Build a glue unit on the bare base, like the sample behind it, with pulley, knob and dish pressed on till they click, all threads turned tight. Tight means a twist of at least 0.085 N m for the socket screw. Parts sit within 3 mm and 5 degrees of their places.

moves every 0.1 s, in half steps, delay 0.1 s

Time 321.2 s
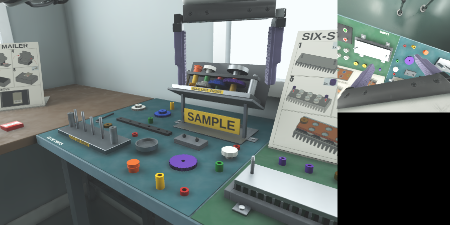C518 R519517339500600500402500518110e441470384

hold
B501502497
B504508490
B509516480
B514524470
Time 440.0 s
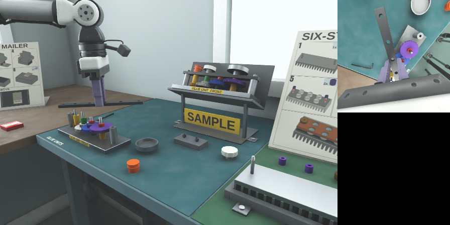C518 R451544416500600500495500400019e362479398

R485498492500540500500
R483498491500540500500
R486498491500540500500
R488498492500540500500
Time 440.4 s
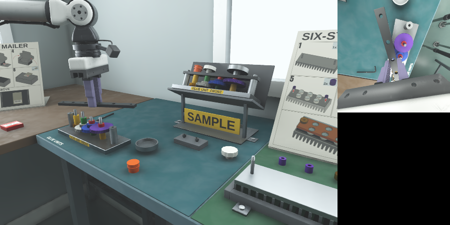C518 R448544414500600500466500406019e359480396

R489498494500540500500
R492500494500538500500
R493500495500536500500
R489506494500528500500
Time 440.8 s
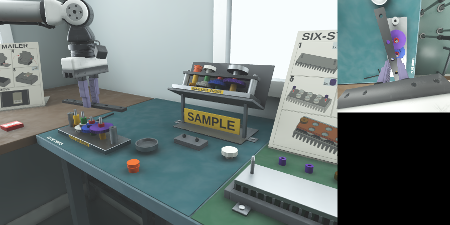C518 R446544413500600500442500418019e357481395

R485510492500520500500
R489510494500510500500
hold
R500502500
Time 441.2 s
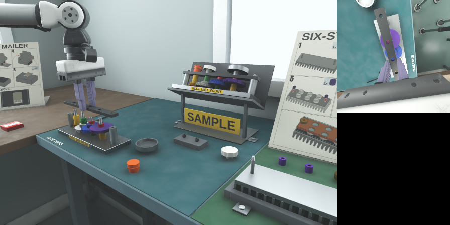C518 R444545412500600500435500424019e355482393

hold
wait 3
R499508499
R497516497500502500500
R497520497
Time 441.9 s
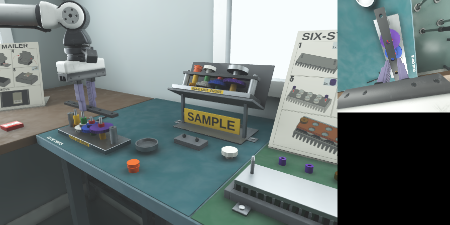C518 R444547412500600500435500424019e355483393

R499518499
R500516500
R500516500
R500514500
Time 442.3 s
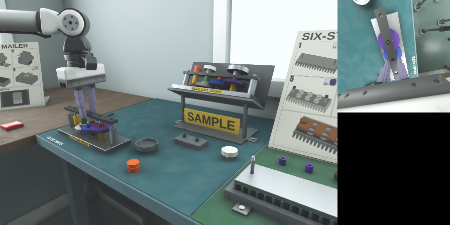C518 R443550412501600500435500424019e355485393

R500512500
R500508500
hold
hold
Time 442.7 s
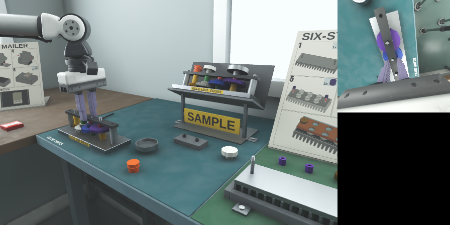C518 R443552412500600500434500424019e355486393

R500500500500500500510
R500500500500500500508
hold
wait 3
R500498500
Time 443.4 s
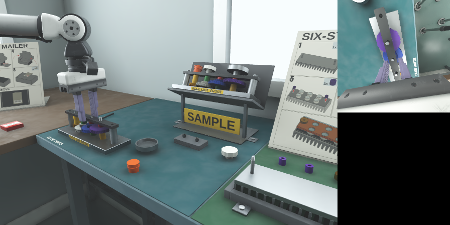C518 R443552412500600500434500425027e355486393

R500484500
R501468499
R514456498500506500500e512488508
R530454491500514500497e523484516
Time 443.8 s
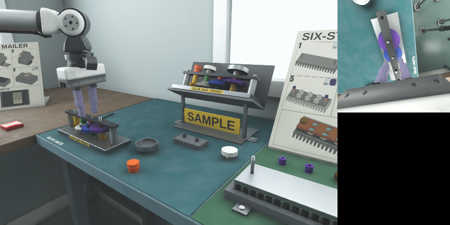C518 R444547411500600500433500425027e355483394

R547472489500524500500e537490528
R556492487500532500500
R563506483500538500500
R567510481500540500500
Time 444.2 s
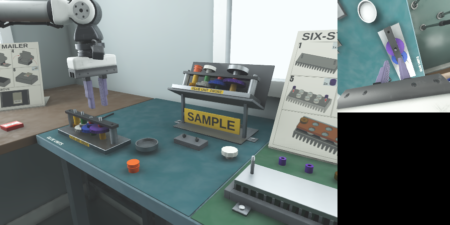C518 R455544409500600500419500441024e365482400

R570510482500538500500
R570508482500538500500
R569508483500538500500
R569508483500538500500
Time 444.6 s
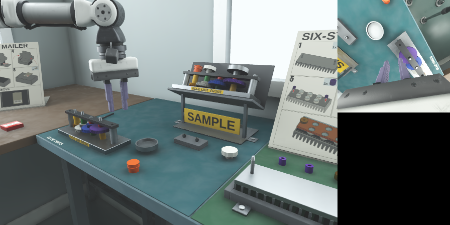C518 R469546405500600500406500465024e379483408

R570510482500538500500
R570510482500538500500
R570510482500538497500
R569508483500538497500
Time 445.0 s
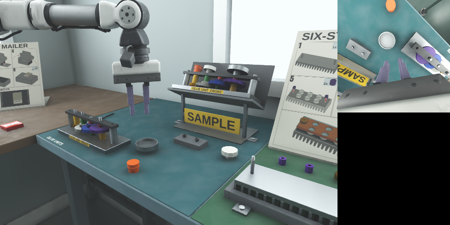C518 R483548401500600500400500491024e394485413

R569508483500538500500
R569508483500538500500
R567510481500540500500
R567510481501540499500
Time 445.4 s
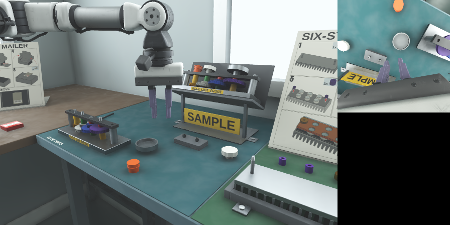C518 R497549398500600500402500519024e408486416

R567510481501538499500
R564508484500536500500
R550506486500534500500
R537506490500530500500
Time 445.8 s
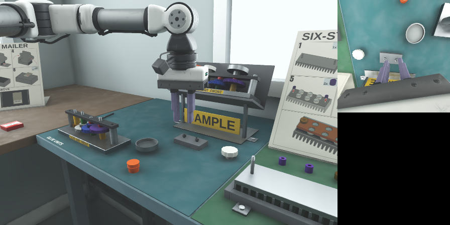C518 R510551394500600500410500543024e422488415

R529512493501520499500
R527516494
R519514496
R509506498
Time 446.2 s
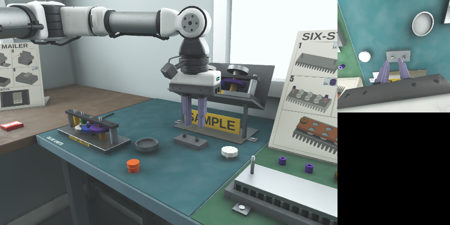C518 R515553393500600501414500551024e427489415

hold
hold
R500502500
hold
hold
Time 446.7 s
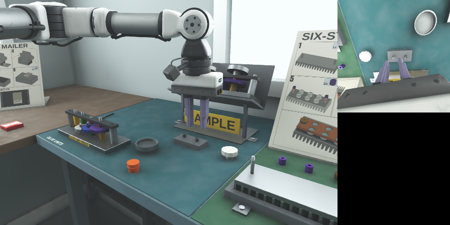C518 R515554393500600501414500551024e427490415

hold
R500508500497500500500e496514501
R500518500
R500532503
R500536503
